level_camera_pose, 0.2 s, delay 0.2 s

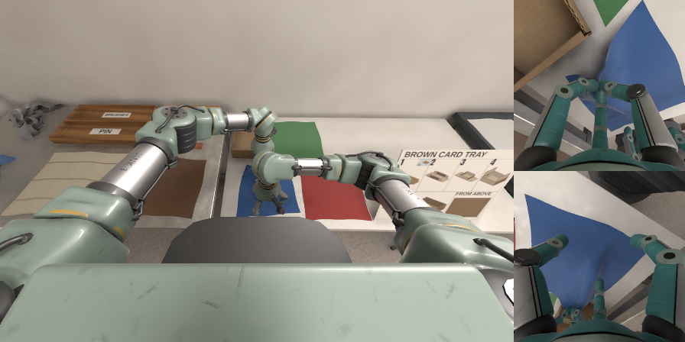R 34 619 261, 0 100 0, -100 0 8, 100, tips 0 -58 147, 50 29 147, -50 29 147. L 22 623 453, 0 100 0, 100 0 -8, 0, tips 0 8 145, 7 -5 145, -5 0 142. Base. Head 0 57. Camera 1494, 0 84 54, 100 0 0
R508655315500600500400500508100t500500500i500500500m500500500 L506656363500600500600500492000t500500500i500500500m500500500 B500500500 E500500

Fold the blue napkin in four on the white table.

R508666319500600500400500508100 L506656363500600500600500492027t500477484i470518474m526512478
